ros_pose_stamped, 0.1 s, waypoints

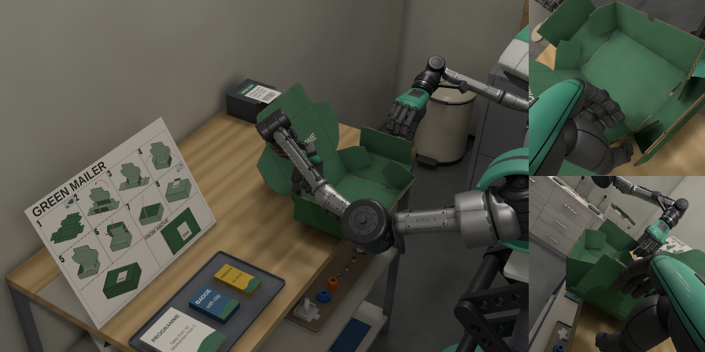R 453 -245 898, 1 49 -87, 4 87 49, 60, tips 15 10 124, 21 84 125, 4 84 125, -12 85 122, -27 86 110. L 556 126 912, -5 17 -98, 28 95 15, 27, tips 15 -26 124, 21 -68 125, 4 -68 125, -12 -69 122, -28 -70 109. Base. Camera -69 1288 1954, 43 -67 -60, -85 -53 -1
right_pose: {position: {x: 0.4531, y: -0.2446, z: 0.8978}, orientation: {x: 0.022, y: 0.967, z: 0.255, w: 0.002}}
right_gripper: {position: 0.0596}
right_thumb: {thumb_x: 0.0146, thumb_y: 0.0097, thumb_z: 0.1245}
right_index: {index_x: 0.0209, index_y: 0.0844, index_z: 0.1251}
right_middle: {middle_x: 0.0043, middle_y: 0.0842, middle_z: 0.1253}
right_ring: {ring_x: -0.0124, ring_y: 0.0849, ring_z: 0.1216}
right_little: {little_x: -0.0273, little_y: 0.0865, little_z: 0.1096}
left_pose: {position: {x: 0.5558, y: 0.1263, z: 0.9120}, orientation: {x: -0.140, y: -0.986, z: -0.083, w: 0.036}}
left_gripper: {position: 0.0271}
left_thumb: {thumb_x: 0.0150, thumb_y: -0.0259, thumb_z: 0.1239}
left_index: {index_x: 0.0212, index_y: -0.0679, index_z: 0.1253}
left_middle: {middle_x: 0.0038, middle_y: -0.0681, middle_z: 0.1254}
left_ring: {ring_x: -0.0123, ring_y: -0.0688, ring_z: 0.1217}
left_little: {little_x: -0.0279, little_y: -0.0704, little_z: 0.1089}
base: {forward: 0.0000, left: 0.0000, turn_left: 0.000}

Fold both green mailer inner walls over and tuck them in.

right_pose: {position: {x: 0.4541, y: -0.2463, z: 0.8958}, orientation: {x: 0.022, y: 0.969, z: 0.247, w: 0.002}}
right_gripper: {position: 0.0602}
right_thumb: {thumb_x: 0.0147, thumb_y: 0.0087, thumb_z: 0.1245}
right_index: {index_x: 0.0208, index_y: 0.0846, index_z: 0.1251}
right_middle: {middle_x: 0.0043, middle_y: 0.0844, middle_z: 0.1253}
right_ring: {ring_x: -0.0123, ring_y: 0.0851, ring_z: 0.1216}
right_little: {little_x: -0.0272, little_y: 0.0860, little_z: 0.1096}
left_pose: {position: {x: 0.5405, y: 0.1226, z: 0.8920}, orientation: {x: -0.139, y: -0.986, z: -0.083, w: 0.033}}
left_gripper: {position: 0.0234}
left_thumb: {thumb_x: 0.0150, thumb_y: -0.0299, thumb_z: 0.1239}
left_index: {index_x: 0.0212, index_y: -0.0659, index_z: 0.1253}
left_middle: {middle_x: 0.0038, middle_y: -0.0675, middle_z: 0.1254}
left_ring: {ring_x: -0.0123, ring_y: -0.0658, ring_z: 0.1217}
left_little: {little_x: -0.0279, little_y: -0.0684, little_z: 0.1089}
base: {forward: -0.0001, left: -0.0001, turn_left: 0.000}
